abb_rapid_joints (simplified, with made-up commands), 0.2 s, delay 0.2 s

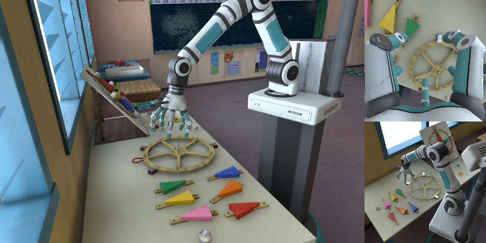R joints 16 24 106 0 37 116, 608 -157 223, 21 -6 -98, -66 -75 -9, 119, tips 0 -66 147, 63 -21 147, 40 55 147, -40 55 147, -63 -21 146. Torso joints 705. Base. Camera 1126 566 610, -58 -72 -37, -77 64 -5
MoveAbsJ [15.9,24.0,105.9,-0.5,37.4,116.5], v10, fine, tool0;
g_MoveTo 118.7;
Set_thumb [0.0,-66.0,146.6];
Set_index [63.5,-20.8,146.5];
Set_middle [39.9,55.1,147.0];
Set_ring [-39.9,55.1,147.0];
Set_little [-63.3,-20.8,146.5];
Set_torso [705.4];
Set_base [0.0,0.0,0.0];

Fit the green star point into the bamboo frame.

MoveAbsJ [10.8,31.7,100.9,-1.0,29.8,120.3], v300, fine, tool0;
g_MoveTo 96.9;
Set_thumb [0.0,-56.9,146.6];
Set_index [52.4,-16.9,146.5];
Set_middle [33.3,47.0,147.0];
Set_ring [-33.3,46.0,147.0];
Set_little [-52.3,-16.8,146.5];
Set_base [0.0,-0.1,0.0];
